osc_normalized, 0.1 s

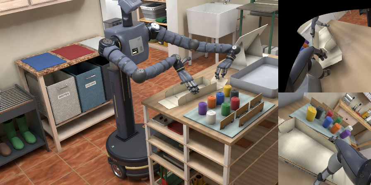R 512 84 48, 0 8 -100, 98 -20 -2, 96, tips 15 -34 109, 21 127 109, 4 126 111, -12 125 110, -29 118 92. L 577 363 48, -2 -18 -98, 11 98 -18, 40, tips 15 -19 125, 24 -75 126, 6 -75 125, -10 -40 66, -21 -39 60. Base. Camera 1624 -1374 973, -66 60 -45, 70 71 -9

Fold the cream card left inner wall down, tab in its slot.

[0.000, 0.001, -0.003, 0.000, 0.000, 0.000, -1.00, 0.000, 0.000, 0.000, 0.000, 0.000, 0.000, 0.000, 0.000, 0.000, 0.000, 0.000, 0.000, 0.000, 0.000, 0.000, 0.000, -0.004, -0.003, 0.000, 0.000, 0.000, 0.20, 0.000, -0.019, -0.003, 0.000, 0.022, -0.003, 0.000, 0.013, -0.002, 0.000, 0.000, 0.000, 0.000, 0.000, 0.000, 0.000, 0.000, 0.000]
